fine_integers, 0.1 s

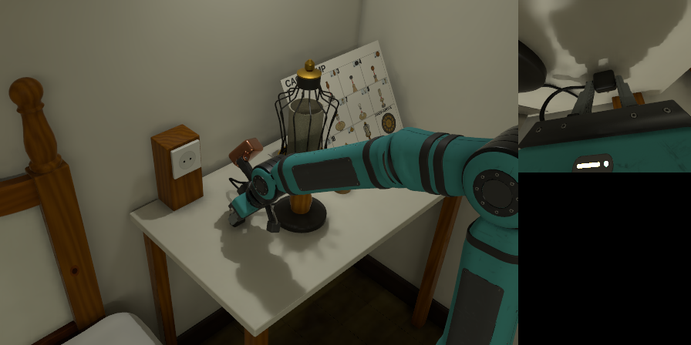R 687 1 34, 54 0 -84, 0 100 0, 39. Camera -117 668 938, 60 -54 -59, -67 -74 1
68747,97,3410,-47,25680,41,3926

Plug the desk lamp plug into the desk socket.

68817,109,3583,-70,25624,-33,2931
